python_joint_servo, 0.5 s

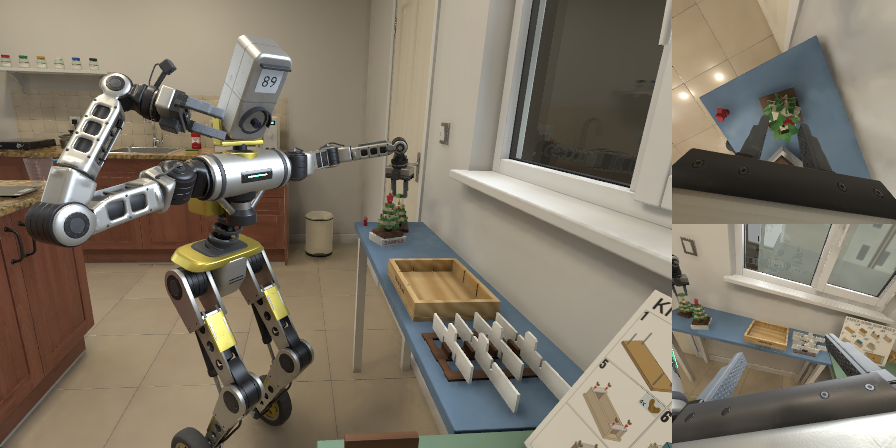R joints 59 72 30 138 -58 87 7, 230 -213 1236, 69 66 -29, 71 -56 42, 110. L joints 91 108 -80 76 -102 96 59, 208 714 937, 0 18 -98, 100 4 0, 41. Torso joints 334. Base. Camera 957 -771 1276, -56 78 -28, 80 59 3
right.servo_j([1.034, 1.251, 0.518, 2.404, -1.010, 1.523, 0.127])
right.gripper.move(0.110)
left.servo_j([1.592, 1.880, -1.395, 1.333, -1.779, 1.667, 1.032])
left.gripper.move(0.041)
torso.move(0.334)
base.move(0.000, 0.000, 0.000)

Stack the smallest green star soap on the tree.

left.servo_j([1.586, 1.884, -1.422, 1.341, -1.762, 1.644, 1.052])
left.gripper.move(0.001)
